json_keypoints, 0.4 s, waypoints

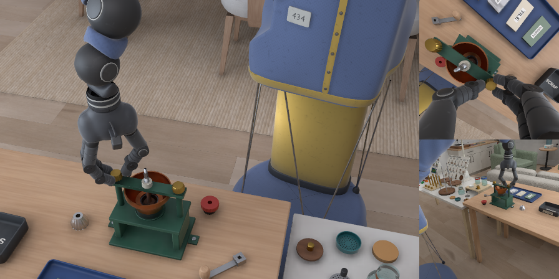R 749 -253 184, 0 0 -100, 68 -74 0, 14, tips 0 -19 175, 15 18 177, -15 18 177. Camera 1332 227 925, -68 -31 -67, -41 91 0
{"arm": {"points": [749.5, -252.5, 303.7, 737.6, -240.3, 183.7, 760.5, -265.3, 183.7], "thumb": [0.0, -18.9, 175.4], "index": [15.2, 17.7, 177.3], "middle": [-15.2, 17.5, 177.4]}}

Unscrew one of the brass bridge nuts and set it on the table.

{"arm": {"points": [749.4, -252.3, 305.5, 736.6, -236.8, 185.6, 761.3, -267.8, 185.5], "thumb": [0.0, -21.8, 175.9], "index": [15.2, 21.0, 177.6], "middle": [-15.2, 20.9, 177.7]}}
